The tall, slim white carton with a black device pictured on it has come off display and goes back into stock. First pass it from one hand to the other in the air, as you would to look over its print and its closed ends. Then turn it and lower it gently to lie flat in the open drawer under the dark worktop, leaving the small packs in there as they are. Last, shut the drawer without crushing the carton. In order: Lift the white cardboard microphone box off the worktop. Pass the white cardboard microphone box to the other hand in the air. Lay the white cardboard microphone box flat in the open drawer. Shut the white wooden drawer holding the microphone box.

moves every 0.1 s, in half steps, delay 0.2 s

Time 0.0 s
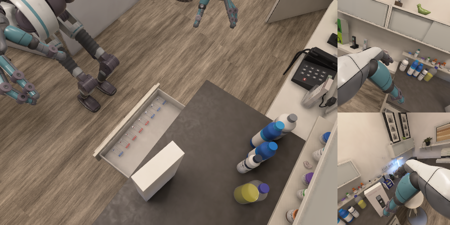C564 R436620330576560475483481403119t521486652i530630654m506630655e292635356 L556662426504562422401511504119t521513652i530370654m506370654e537718548

hold
R507502491500496503500t500503501i500497501m500496500 L489504494503502500500
R521504473502490507500t500504501i500495501m500495500 L474508488507504498500
R535504451504484508500t500505501m500495500 L456514476511506496500
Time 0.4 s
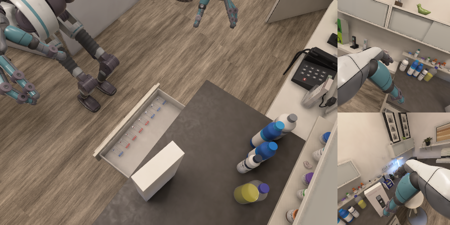C564 R436620330576560475484481403119t521486652i530630654m506630655e292635356 L556663426503562422401511504119t521513652i530370654m506370654e537718548

R546504434506478512500t500504501i500495500m500495500 L439520468515508497500
R553502422506472515500i500499500m500499500 L427526463518510496500
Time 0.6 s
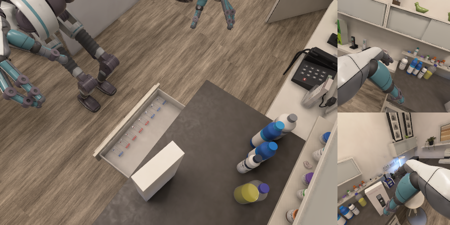C564 R439621327575563479489481402116t521490653i530625655m506626654e293634356 L552664425503565424401512506119t521513652i530370654m506370654e537717546

R556498415505468514500t500509502i500495501m500497500 L423526463519510495500
R558498413504468511500t500501500i500499500 L420526463521512496500e510476445
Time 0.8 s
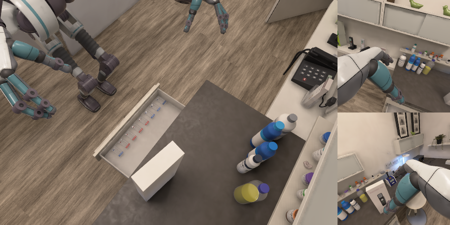C564 R444621319573568488499484401111t521492653i530623655m506624654e296632354 L545666421501569428401513510119t521513652i530370654m506370654e538716542

R557498410504468511500t500502500m500499500 L417524463521512496500e512466449
R560500410505468509500t500510501i500493501m500496500 L416526465519514495500e516442470
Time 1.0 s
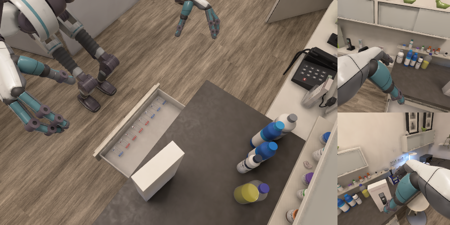C564 R450622311569572498512486402106t521496654i530621655m506623654e300629353 L536670417500574433402514515119t521513652i530370654m506370654e539715536

R563502412504468508500t500499499i500500499m500499500 L416526465519514495500e519424479
R564508418504470508500t500502500i500498500m500498500e584474474 L421524468518514496500e516422477
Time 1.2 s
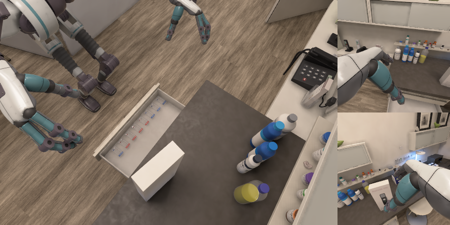C564 R457622301565575508524489404106t521495654i530621655m506622654e307625351 L527673413499579439403515520119t521513652i530370654m506370654e541711531

R563512425503472505500t500494499i500504499m500501500e588482472 L424522471517514498500e513420477
R564520434502472504500 L425524472516514499500e506424469
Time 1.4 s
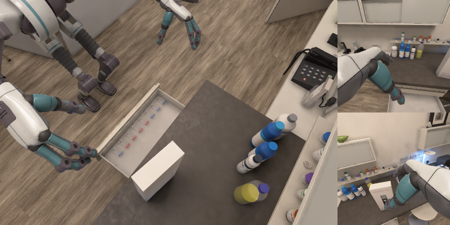C564 R463622293561578517536492407099t521499654i530618655m506620654e316621348 L518676410498583445405515526119t521514652i530370654m506370654e543703528

R566528438502472504500 L425522472516514499500e504426465
R568536442503474502500 L425522469516514499500e501416463
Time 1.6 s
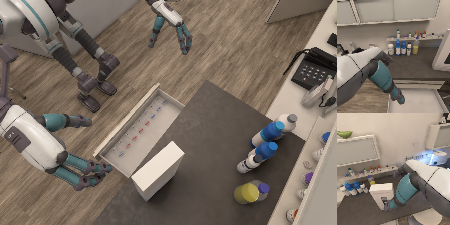C564 R470624285556579525546495412103t521497654i530619655m506620654e326619345 L509679407497587450406515531119t521514652i530370654m506370654e544695525

R569542450503476502500 L428522472516514499500e498424458
R566542460503478502500 L433520476514512498500e496432459
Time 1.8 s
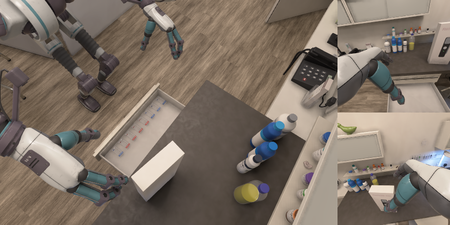C564 R477627279551580531556497417105t521495654i530620655m506621654e337619342 L501681404495589455408513537119t521514652i530370654m506370654e545687521

R552534472503484500500 L448516482511510499500e494448465
R536524483501490498500 L466508489507508501500e494466478
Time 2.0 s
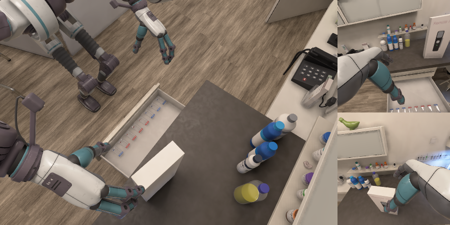C564 R484632274546580537563499423105t521495654i530620655m506621654e349621338 L493684401494592461410512542119t521514652i530370654m506370654e544678517

R515510494 L481502495e495490486
R503502500500500500500 Le500502497
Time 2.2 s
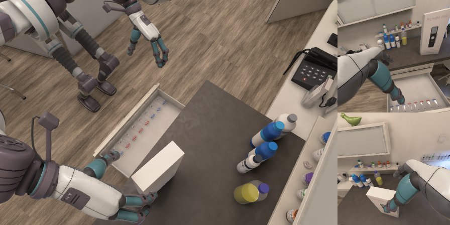C564 R489636272544580541568500426105t521495654i530620655m506621654e358623336 L488686399494593465411511545119t521514652i530370654m506370654e544672512

R499498502
hold
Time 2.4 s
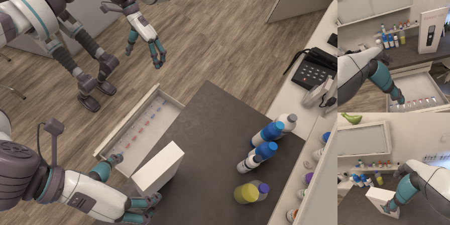C564 R490636271544580541569500427105t521495654i530620655m506621654e361624335 L486686399493594466412510546119t521514652i530370654m506370654e543670510

R502506501i500498500m500498500
R503522505t500503500i500495500m500495500
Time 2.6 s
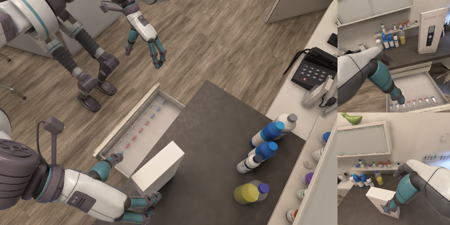C564 R490636271543580541569500427105t521495654i530620655m506621654e362624335 L486686399493594466412510546119t521514652i530370654m506370654e543670511

R509542512
R516562518500502500500i500495500m500495500
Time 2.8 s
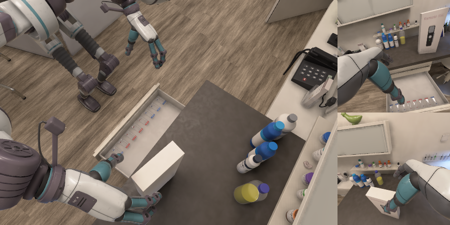C564 R490637272544580541568500427104t521495654i530619655m506620654e361624335 L487686399493594466412510546119t521514652i530370654m506370654e543670511

R523572523t500503500i500495500m500495500
R527570527i500495500m500495500
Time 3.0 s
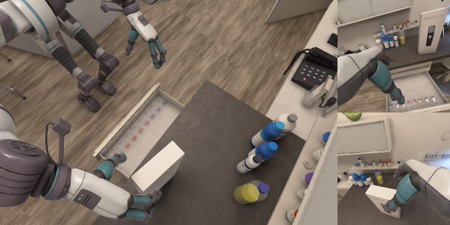C564 R492643273544580541568500427098t521498654i530616655m506616654e360625335 L486686399493594465412510546119t521514652i530370654m506370654e543671511

R530564526t500503500i500495500m500495500
R531560529t500502499i500495500m500495500 L500500500
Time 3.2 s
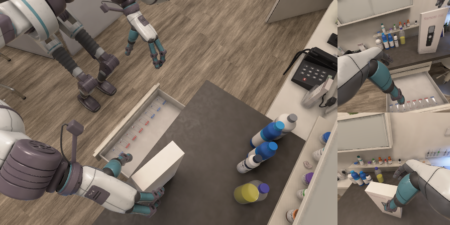C564 R494651276544580541568500427093t521499654i530612655m506613654e358627334 L486686399493594465412510546119t521514652i530370654m506370654e543671511

R529556528t500502499i500495500m500495500
R526546522t500503500i500495500m500495500
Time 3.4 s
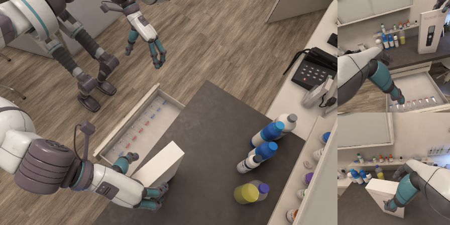C564 R498658279544580541568500427089t521501654i530610655m506611654e357629333 L486686399493594466412510546119t521514652i530370654m506370654e543671511

R519534518t500506500i500495500m500495500
R510518510t500506500i500495500m500495500
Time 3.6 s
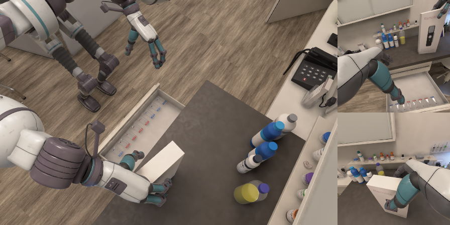C564 R501664282544580541568500427084t522502653i530606655m506607654e358630333 L486686399493594465412510546119t521514652i530370654m506370654e543671511

Ri500495500m500495500
Rt500505500i500495500m500495500
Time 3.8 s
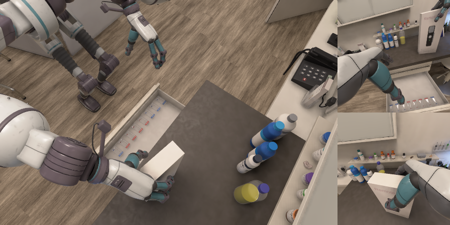C564 R503667284544580541568500427078t522506653i530603655m506604654e358631332 L487686399493594466412510546119t521514652i530370654m506370654e543671511

Rt500505500i500495500m500495500
Rt500505500i500495500m500495500
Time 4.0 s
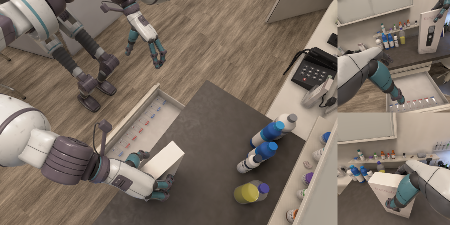C564 R503667284544580541568500427072t522508653i530600655m506601654e359631332 L487686399493594465412510546119t521514652i530370654m506370654e543671511

Rt500505500i500495500m500495500
Rt500505500i500495500m500495500 Lt500504499i500495498m500498499
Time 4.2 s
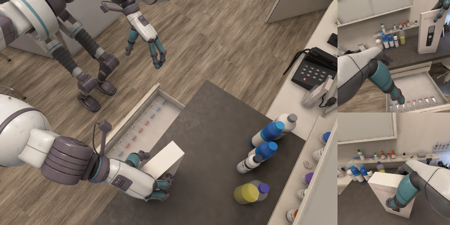C564 R503667284544580541568500427066t522512653i530597655m506598655e359631332 L487686399493594465412510546119t521514652i530370654m506370654e543671511

Rt500505500i500495500m500495500 Lt498513494i500490495m500490495
Rt500505500i500495500m500495500 Lt498521488i500477485m500480487
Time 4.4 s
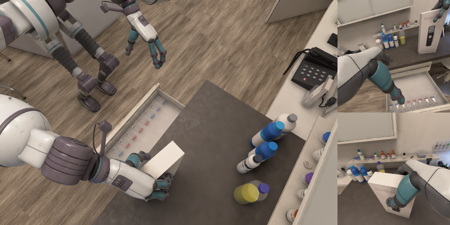C564 R503667284544580541568500427060t522514653i530594655m506595654e359631332 L487686399493594465412510546119t521514652i530370654m506370654e543671511

Rt500505500i500495500m500495500 Lt503525482i500475481m500477483
Rt500505500i500495500m500495500 Lt501518486i500479481m500479483
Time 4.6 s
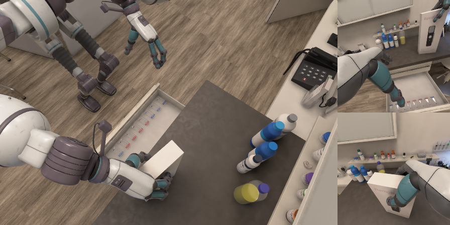C564 R503667284544580541568500427054t522517653i530592655m506592654e359631332 L487686399493594465412510546119t520521649i530366652m506364652e543671511

Rt500505500i500495500m500495500 Lt501511490m500489489
Rt500501500i500499500m500499500 Lt496504495m500494494
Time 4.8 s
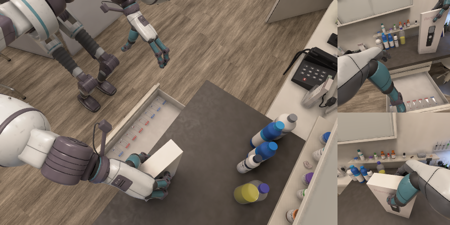C564 R503667284544580541568500427049t522520653i530589655m506589655e359631332 L487686399493594465412510546119t522537638i530348639m506349640e543671511

Rt500504499i500498499 Lt498502497i500498498
Ri500499499 Lt500501498
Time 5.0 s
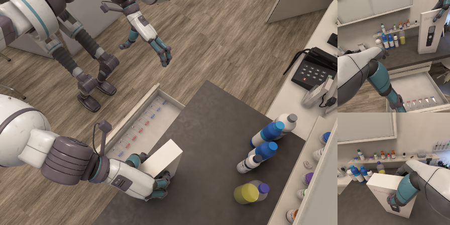C564 R503667284544580541568500427047t522520653i530587655m506588655e359631332 L487686399493594465412510546119t522543633i530341632m506341633e543671511

R502498501t501514498i500492498m500496498
R496482505t502524496i500485497m500492498
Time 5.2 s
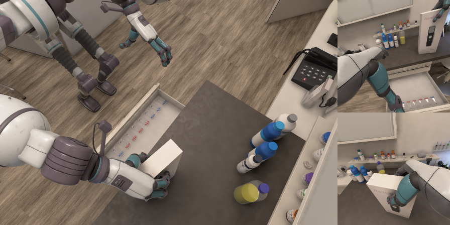C564 R503667284544580541568500427048t522520653i530588655m506588655e359631332 L487686399493594465412510546119t520544631i530340631m506340632e543671511

R488462509500502500500t502530494i500481495m500490497
R479448524507506501500
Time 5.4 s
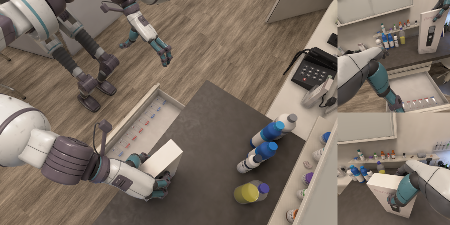C564 R503667284544580541568500427046t521522653i530587654m506588654e359631332 L487686399493594466412510546119t521545630i530340631m506340632e543671511

R472446539514512501500t503530494i500480495m500488497
R472466546522516502500
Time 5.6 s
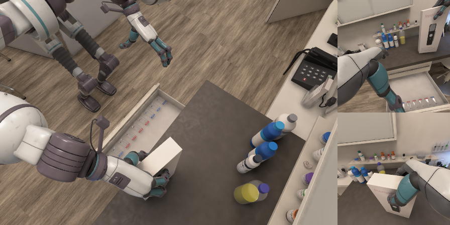C564 R501662285544580541567501426044t521523653i530587654m506588654e357629333 L487686399493594466412510546119t521545630i530340631m506340632e543671511

R473490550527518501500t503530493
R476506550529520502500
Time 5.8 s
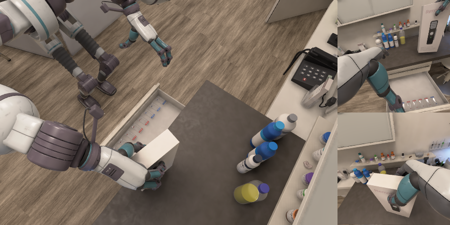C564 R498656290547577544563506422044t521523653i530586654m506588655e354626335 L487686399493594465412510546119t521545630i530340631m506340632e543671511

R476506550529522502500
R477506553527522501500
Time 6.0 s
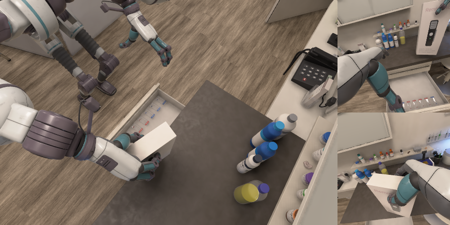C564 R496657296550572548557515419044t521523653i530586655m506587655e349624336 L487686399493594465412510546119t521545630i530340631m506340632e543671511

R475510554527520501500e462482519
R474520553529520502500e464486517
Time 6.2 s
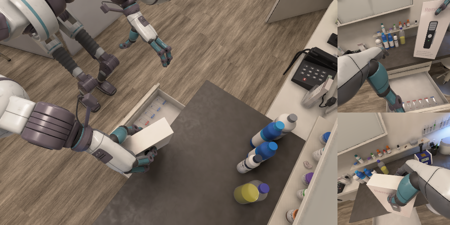C564 R493657301554567551549524416044t521523653i530586655m506587655e344623338 L487686399492594466412510546119t521545630i530340631m506340632e543671511

R475526552529520502500
R475534552529520502500
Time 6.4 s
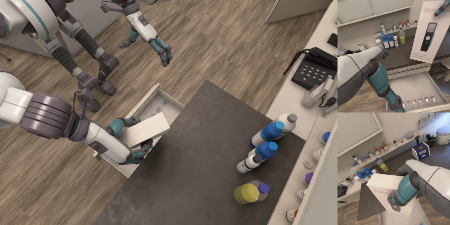C564 R491658308558562553543532416044t521523653i530586655m506587655e340621340 L486686399492594465412510546119t521545630i530340631m506340632e543671511

R477540553529520502500
R477548553529520502500t505530493
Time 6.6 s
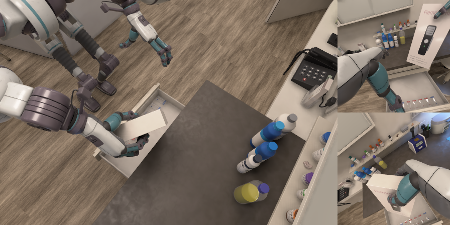C564 R488662313562556554536542416044t521523653i530586655m506587655e335620341 L487686399492594465412510546119t521545630i530340631m506340632e543671511

R477556553530520503500
R477564553530520503500
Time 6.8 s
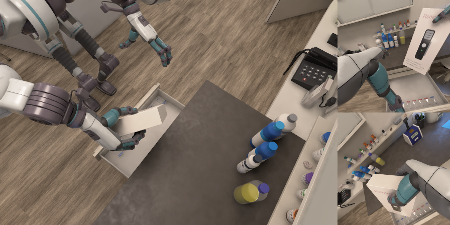C564 R486666319567551555529551419044t520523653i530586655m506587655e332620343 L486686399493594465412510546119t521545630i530340631m506340632e543671511

R477572553529520502500
R475578554529520502500e484494510
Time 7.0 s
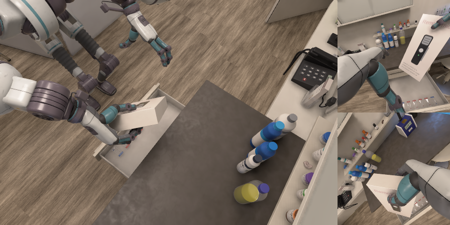C564 R484672325571545555522560423044t521523653i530586655m506587655e328620344 L487686399493594465412510546119t521545630i530340631m506340632e543671511

R475584554530520501500e491488511
R475586554529520502500e498486509
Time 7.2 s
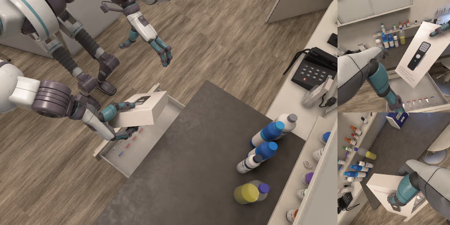C564 R481681331575539553516568428044t521523653i530586655m506587655e326619345 L487686399493594466412510546119t521545630i530340631m506340632e543671511

R475588554529520502500e508482509 L500502500
R475588554529520502500e519478508 L499520492
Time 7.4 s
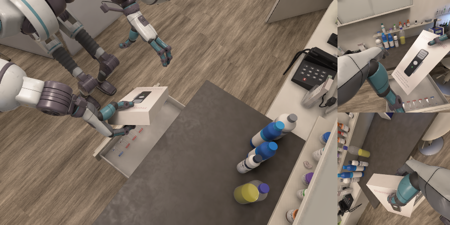C564 R479690337579534551510575435044t521523653i530586655m506587655e325618346 L487686399493594465412510546119t521545630i530340631m506340632e543671511

R477586556529522502500 L498538486
R479582552529520502500 L498552480
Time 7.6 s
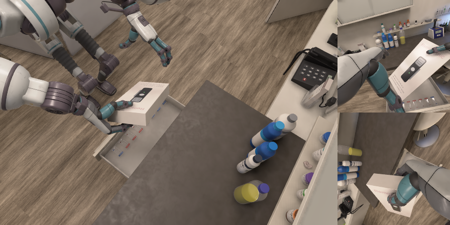C564 R476699343583529548505582443044t521523653i530586655m506587655e326615348 L486687399493594465412510546119t521545630i530340631m506340632e543671511

R480578548527518501500 L498556480e498528486
R483560538520514500500 L496554479
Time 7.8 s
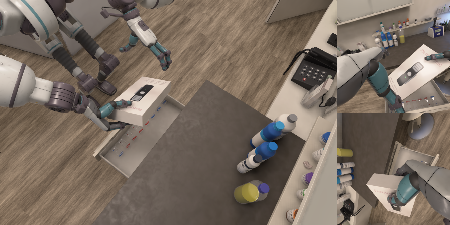C564 R474708349586525544500587451044t521523653i530586655m506587655e330611349 L486692397493594466412510546119t521545630i530340631m506340632e543673510

R488540526514510501500 L496544482
R493522515 L499524492
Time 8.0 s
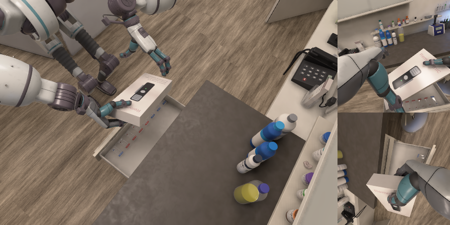C564 R472716354589521540497591460044t521523653i530586655m506587655e335609349 L486698394493594466412510546119t521545630i530340631m506340632e543676508

R498506506504500501500 L498508499
hold
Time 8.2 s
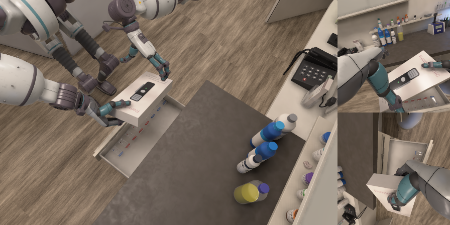C564 R471720356590520538495593463044t521523653i530586655m506587655e339607350 L486702393493594466412510546119t521545630i530340631m506340632e543679506

hold
L499516494
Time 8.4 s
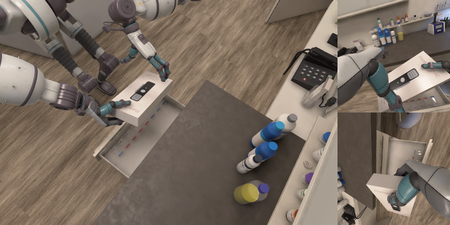C564 R471720356590520538495593464044t521523653i530586655m506587655e340607349 L486703393493594465412510546119t521545630i530340631m506340632e543680506

L501534488497498500500
L500550480494498501500e500532497
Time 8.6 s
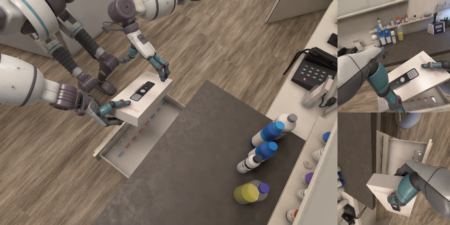C564 R471720356590520538495593464044t521523653i530586655m506587655e339607349 L485703392493594465412510546119t521545630i530340630m506340632e543680506

R500500500 L498560476493498502500e498538496
Rt506531493i499480495m501489496 L497562478e496542492
